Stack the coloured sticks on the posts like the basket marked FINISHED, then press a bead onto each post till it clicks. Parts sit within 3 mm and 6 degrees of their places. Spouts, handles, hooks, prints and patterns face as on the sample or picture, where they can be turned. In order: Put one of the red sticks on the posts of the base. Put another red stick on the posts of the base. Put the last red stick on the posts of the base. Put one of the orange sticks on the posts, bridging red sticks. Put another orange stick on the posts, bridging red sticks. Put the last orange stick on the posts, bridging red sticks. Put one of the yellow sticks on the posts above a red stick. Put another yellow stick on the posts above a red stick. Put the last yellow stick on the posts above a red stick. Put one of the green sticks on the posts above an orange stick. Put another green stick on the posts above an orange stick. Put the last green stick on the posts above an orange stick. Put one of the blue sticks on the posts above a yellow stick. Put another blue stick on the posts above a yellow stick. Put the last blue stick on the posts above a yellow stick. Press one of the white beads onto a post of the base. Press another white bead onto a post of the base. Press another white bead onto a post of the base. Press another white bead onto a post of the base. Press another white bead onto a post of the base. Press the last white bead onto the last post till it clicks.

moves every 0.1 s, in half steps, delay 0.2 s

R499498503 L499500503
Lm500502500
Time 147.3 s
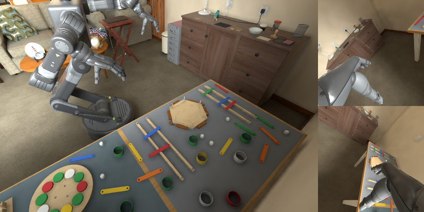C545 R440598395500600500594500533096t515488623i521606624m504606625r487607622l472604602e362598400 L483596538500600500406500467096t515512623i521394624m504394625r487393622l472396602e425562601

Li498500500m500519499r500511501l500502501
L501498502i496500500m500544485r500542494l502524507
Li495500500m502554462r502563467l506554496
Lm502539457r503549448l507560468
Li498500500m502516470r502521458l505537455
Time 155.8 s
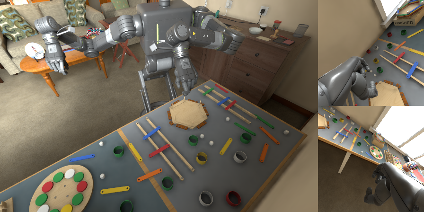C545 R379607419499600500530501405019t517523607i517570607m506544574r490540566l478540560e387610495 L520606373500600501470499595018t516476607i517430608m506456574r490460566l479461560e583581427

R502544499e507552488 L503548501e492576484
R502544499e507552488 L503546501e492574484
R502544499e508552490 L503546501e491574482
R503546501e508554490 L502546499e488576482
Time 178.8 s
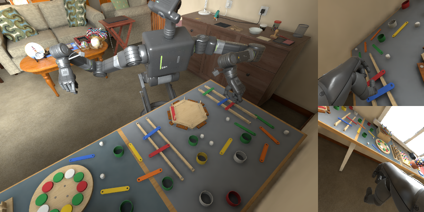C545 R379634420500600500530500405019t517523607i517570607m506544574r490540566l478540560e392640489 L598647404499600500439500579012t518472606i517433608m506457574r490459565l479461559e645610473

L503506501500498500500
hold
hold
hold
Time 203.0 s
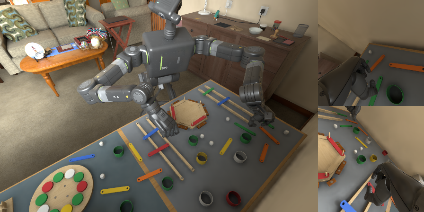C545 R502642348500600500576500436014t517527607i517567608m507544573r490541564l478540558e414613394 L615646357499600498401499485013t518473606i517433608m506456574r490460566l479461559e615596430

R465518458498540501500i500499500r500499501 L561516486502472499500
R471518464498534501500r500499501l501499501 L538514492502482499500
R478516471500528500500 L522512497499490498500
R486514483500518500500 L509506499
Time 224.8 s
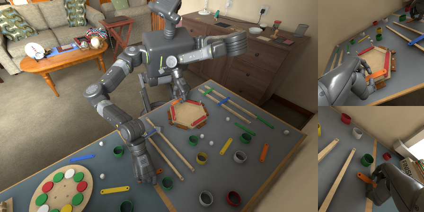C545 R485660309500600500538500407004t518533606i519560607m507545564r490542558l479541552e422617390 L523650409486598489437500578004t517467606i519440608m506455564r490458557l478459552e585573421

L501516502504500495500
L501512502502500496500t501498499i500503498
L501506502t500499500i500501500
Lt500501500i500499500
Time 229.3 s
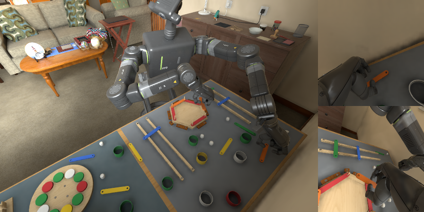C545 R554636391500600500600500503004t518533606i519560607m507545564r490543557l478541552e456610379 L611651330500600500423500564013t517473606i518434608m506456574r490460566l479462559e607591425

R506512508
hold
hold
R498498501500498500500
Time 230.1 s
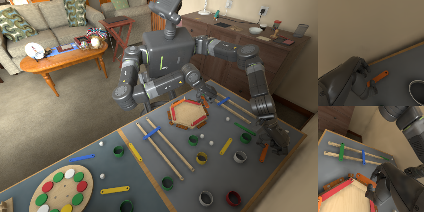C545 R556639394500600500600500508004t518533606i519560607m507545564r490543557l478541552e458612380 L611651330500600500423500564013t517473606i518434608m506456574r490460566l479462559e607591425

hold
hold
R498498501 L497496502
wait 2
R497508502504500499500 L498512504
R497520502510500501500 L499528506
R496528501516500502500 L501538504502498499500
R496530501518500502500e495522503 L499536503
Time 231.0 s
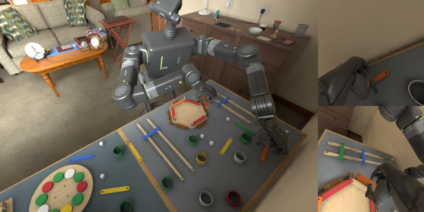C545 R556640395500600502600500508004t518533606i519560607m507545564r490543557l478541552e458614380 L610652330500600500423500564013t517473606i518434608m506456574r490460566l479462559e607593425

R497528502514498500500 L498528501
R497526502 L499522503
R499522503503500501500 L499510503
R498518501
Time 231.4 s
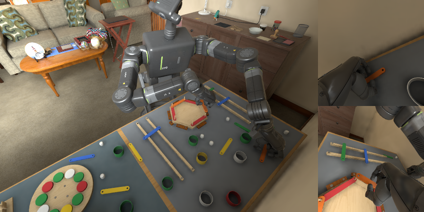C545 R555646395499599512600500509004t518533606i519560607m507545564r490543557l478541552e457618380 L611659331500600500422500563013t517473606i518434608m506456574r490460566l479462559e606596424

Li499500500
Li499500500
hold
hold
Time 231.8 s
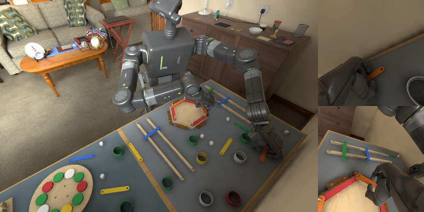C545 R555649395499599513600500509004t518533606i519560607m507545564r490543557l478541552e456619381 L611660331500600500422500563013t517473606i517434607m506456574r490460566l479462559e606596424

hold
R499510503497500499500 Lt500495500i500504501
R499522503494500499500
R499530503 Li500505500
R500522500496500501500t499502499i500497499 Lt500498500i500505500
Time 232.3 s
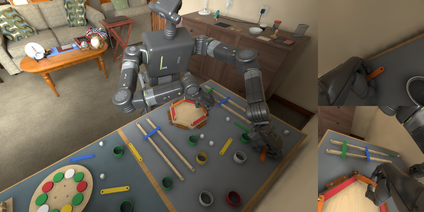C545 R555651395499599510600500509004t518533606i519560607m507545564r490543557l478541552e456620381 L611660331500600500422500563007t517469606i518437608m507456574r490460566l479462559e606596424

R498520501t500501500i500499500 Li501505500
Rt500499501i500501501 Lt500498500i500505500
Rt500498502i500502501 Lt500502500i500501500
Rt500496502 Lt500499498i500502498m500500499r500500499l500499499
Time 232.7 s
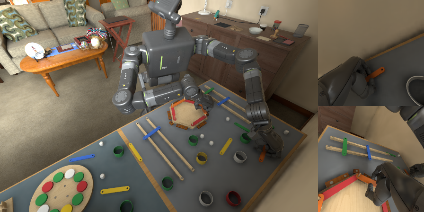C545 R555653395499600509600500509005t518533605i519561607m507545564r490543557l478541552e456621381 L611660331500600500422500563004t517468607i518441608m507456574r490460566l479462559e606596424

Rt500496501i500502500 Lt501497498i501503498m500500497r500500497l501499498
Rt499496500i499505500m500499503r500500502l500499502 Lt501496498l501499497
Rm500499506l500499504 Lt500497499m500500497r500500497
Rm500500506r500497504l500499503 Lm500500497r500500497l500500498
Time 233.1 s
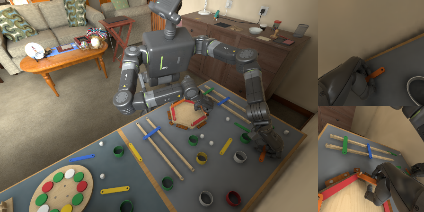C545 R555655395499600509600500509010t518529606i518564608m507544565r490543558l478541552e456622381 L611660331500600500422500563004t518468606i519440607m507456571r490460564l479460557e606596424

Rm499500506r500498504l501498503 Lm500500497r500500497l500500498
Rm499499504r500500502l501499503
Rm499500505r500500502 Lm500500497r500499498l500499498
Rr500500502l500500502
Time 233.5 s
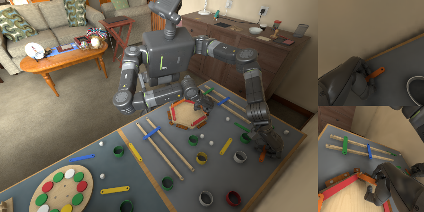C545 R555654395499600509600500509012t517528606i518567608m506543571r490541562l479539557e456621381 L611660331500600500422500563004t518467606i519440607m507456568r490460560l479460554e606596424

Rm500501505r500500502
Rr500500502l500500502 Lm500499498r499499498l500499499
Rr500500502
Rm500501504
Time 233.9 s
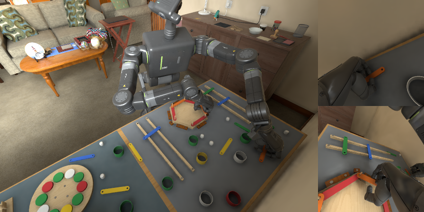C545 R555654395499600509600500509012t517528606i518567608m506543574r490541565l478539559e456621381 L611660331500600500422500563004t518467606i519440607m507456565r490459558l478459553e606596424

R498502501500500500500
R498500501497500499500
R498498501494500499500
R499498503493500500500
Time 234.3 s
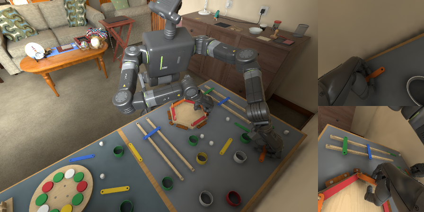C545 R555654395500600508600500509013t517528606i518567608m506543575r490541566l478539560e456621381 L611660331500600500422500563004t518467606i519440607m507455564r490458558l478459552e606596424

R499496503490500499500
R499496503490500499500m500501501
R499494503490500499500
R499494503490500499500m500500498 L499500503
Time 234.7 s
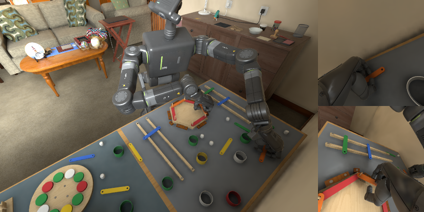C545 R555653395500600502600500509013t517528606i518567608m506544577r490541566l478539560e456620381 L611660331500600500422500563004t518467606i519440607m507455564r490458558l478459552e606596424

R499494503490500499500
R498496501490500499500m500499498
R498496501490500499500
R499496503490500499500
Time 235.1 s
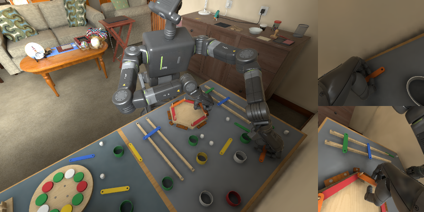C545 R555653395500600495600500508013t517528606i518567608m506544575r490541566l478539560e456619381 L611660331500600500422500563004t518467606i519440607m507455564r490458558l478459552e606596424

R499494503490500499500
R499494503490500499500
R498494501489500498500
R499494503492500498500
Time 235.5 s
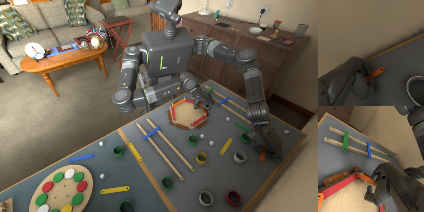C545 R555652395501599488600500508013t517528606i518567608m506543574r490541566l478539560e456618380 L611660331500600500422500563004t518467606i519440607m507455564r490458558l478459552e606596424

R498492501493500500500
hold
hold
hold
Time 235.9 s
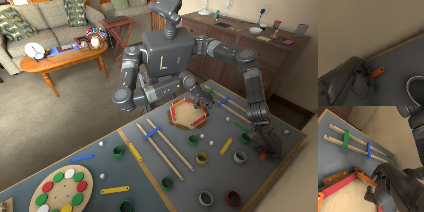C545 R555651394501599484600500509013t517528606i518567608m506543574r490541566l478539560e456617380 L611660331500600500422500563004t518467606i519440607m507455564r490458558l478459552e606596424

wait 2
R501498502
Rt500503500i500497500
R501498502t500505500i500495500
Ri500495500
Ri501495500
Ri501495500
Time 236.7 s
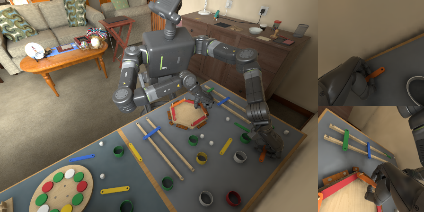C545 R555651394501599484600500509007t517531606i518563608m506543574r490541566l478539560e457617380 L611660331500600500422500563004t518467606i519440607m507455564r490458558l478459552e606596424

Rt500501500i501495500
Rt500502500i500500499
Rt500499500i500499499
Rt500502498i500496498m500500498r500500499l501501498
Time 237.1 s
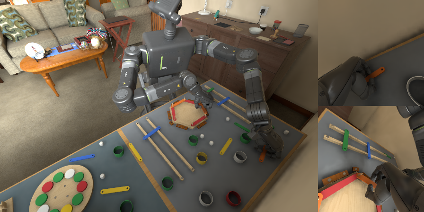C545 R556651394501599484600500509004t518532607i519559609m506543574r490541566l478539560e457617380 L611660331500600500422500563004t518467606i519440607m507455564r490458558l478459552e606596424

Rt500503498m500500497r500500497
Ri501495498m500500497l501500497
Rm500500497r500500497l500500497
Rm500500497r500500497
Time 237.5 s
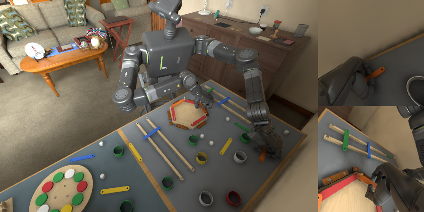C545 R555651394501599484600500509004t517533606i518559608m506543572r490541564l479540558e457617380 L611660331500600500422500563004t518467606i519440607m507455564r490458558l478459552e606596424

Rm500500497r500500497l500500498
Rm500500497r500500497l501501498
hold
R501498502502500499500m500500497r500501498l500501498
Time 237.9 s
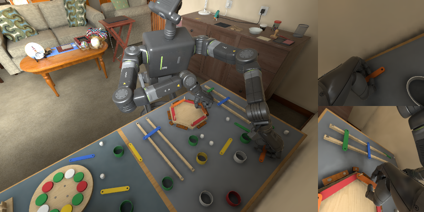C545 R555651394501599484600500508004t518533607i519559608m506543568r490541560l479540555e457617380 L611660331500600500422500563004t518467606i519440607m507455564r490458558l478459552e606596424

R501496502509500499500
R503494501514500500500
R503494501516500502500m500501499r500501499
R503494501516498502500
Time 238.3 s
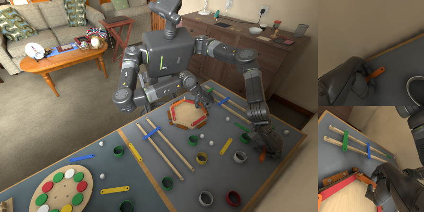C545 R556651395501599489600500508004t518532607i519559608m506543565r490541558l479541553e457617380 L611660331500600500422500563004t518467606i519440607m507455564r490458558l478459552e606596424

R501494502516500502500e500498500
R500492500514500500500
R500492500514500500500
R498494501513500501500
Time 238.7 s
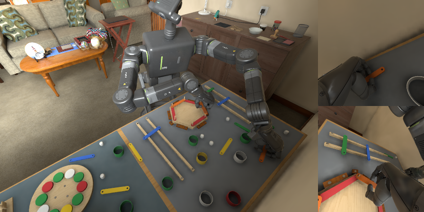C545 R556650395500600500600500509004t518532607i519559608m506544564r490542558l479541553e457617380 L611660331500600500422500563004t518467606i519440607m507455564r490458558l478459552e606596424

hold
R498498501
hold
hold
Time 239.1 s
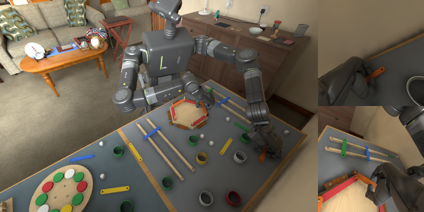C545 R556649395499600505600500509004t518532607i519559608m506544564r490542558l479541553e457618380 L611660331500600500422500563004t518467606i519440607m507455564r490458558l478459552e606596424

hold
R498510501
R498522501502500499500
R498528501503500501500
R500524500t500503498i500497498
Rt500501500i500499500
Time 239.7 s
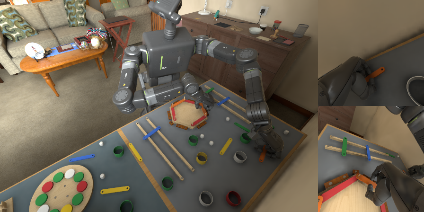C545 R556653395500600506600500509004t518532607i519559608m506544564r490542558l479541553e456620381 L611660331500600500422500563004t518467606i519440607m507455564r490458558l478459552e606596424

Rt500499500i500501500
R499500503t500498500i500501500
Rt500497500i500502500
Rt500495501i500506500m500500503r500500502l500500502
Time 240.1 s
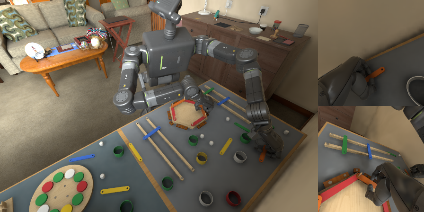C545 R556655395499600506600500509006t517531607i518560608m506544564r490542558l479541553e456621381 L611660331500600500422500563004t518467606i519440607m507455564r490458558l478459552e606596424

Rt500496500i499506500m500499506r500500503l500499504
Rm500499507r500499504
Rt500500499m500500506r499500504l500500503
Rr500500502l500500502
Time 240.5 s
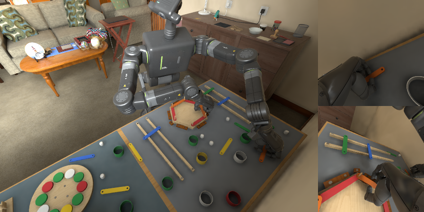C545 R556655395499600506600500509013t518527607i518566608m506543570r490542561l478540556e457621381 L611660331500600500422500563004t518467606i519440607m507455564r490458558l478459552e606596424

Rm500500502r500500502
Rr500500502l500500501
Rm500500501l501500501
Rr500499501
Rr500499501
Rl500499501
R497490499r500499501 L499496503
R492478496500502500500 L499488503t501497498i500504499r500499500
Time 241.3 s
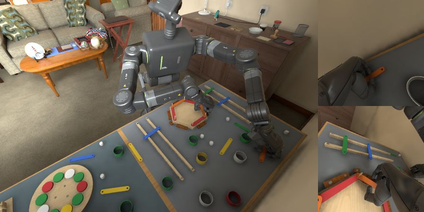C545 R556655395499600506600500509013t518527606i517566608m506543574r490541565l479539559e457621381 L611660331500600500422500563004t518467606i519440607m507455564r490458558l478459552e606596424

R479464483500508500500 L499480503
R461456466500516500500 L498472504
R439456447500526500500 L487466509500506500500
R424462433500532500500 L468460517500514500500
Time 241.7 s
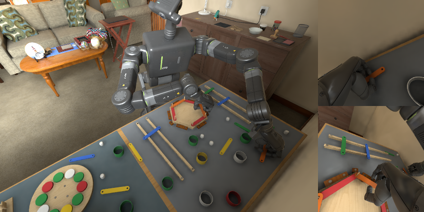C545 R553649392500600506600500504013t518527606i517566608m506543574r490540566l478539560e453618381 L611657331500600500422500563004t519467606i518440608m507455564r490458558l478458552e607595424

R414472425501536502500e417480512 L445456529500524500500e524460522
R412480421498536501500e417480516 L424456541500534500500e529454529
R411486420498538501500 L410460550500540500500
R411490420498538501500 L403464552500544500500
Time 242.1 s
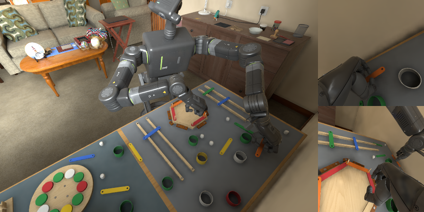C545 R537644378501600506598500481013t518527606i517566608m506543574r490540566l478539560e438614383 L602650335500600500432500573004t519467606i518440608m507455564r490458558l478458552e611588428

R411492420501538502500 L403470552500544500500
R412496421499536503500 L403474552501542502500
R411498420499538503500 L404476551501542502500e506478513
R411500420498538501500 L403478552501544502500e500480507
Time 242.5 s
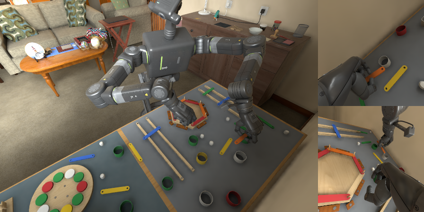C545 R520642362502600506591501458013t518527606i517566608m506543574r490540566l478539560e424613388 L583644345501600500455501589004t519467606i518440608m507455564r490458558l478458552e616582433

R411500420498538501500 L404478551500544500500t500498499e499484506
R414500420497536502500 L403482552501544502500e497488502
R414502420497536502500 L404482551501542502500
R414504420497538502500 L404484551501542502500
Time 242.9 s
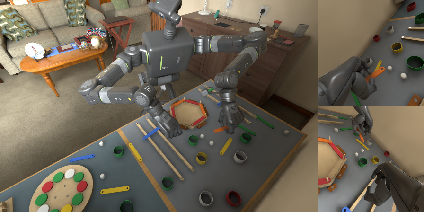C545 R503643346502600505577501436013t518527606i517566608m506543574r490540566l478539560e415612393 L564640355501600500483500598004t519467606i518440608m507455564r490458558l478458552e616578435

R414504420498538501500e480492513 L406484550500542500500
R415506422499538503500 L403486552500544500500
R413506423498536504500 L405488553501544502500
R413508423498536504500 L407490552501542502500e476494485
